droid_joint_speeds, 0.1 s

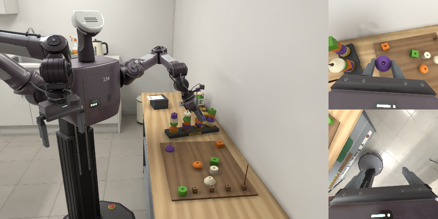R joints 9 137 19 129 -74 53 141, 331 -294 318, 0 0 -100, 0 -100 0, 110. L joints 42 104 -41 134 -68 -23 -28, 418 428 165, 51 27 -82, 47 -88 1, 45. Torso joints 729. Base. Camera 994 -640 702, -57 73 -38, 78 62 3

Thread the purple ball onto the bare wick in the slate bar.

[0.01, 0.00, 0.00, 0.01, 0.00, 0.00, 0.00, 0.00, 0.22, 0.50, 0.06, -0.26, -0.02, 0.54, -0.12, 0.68, 0.000, 0.000, 0.000, 0.00]
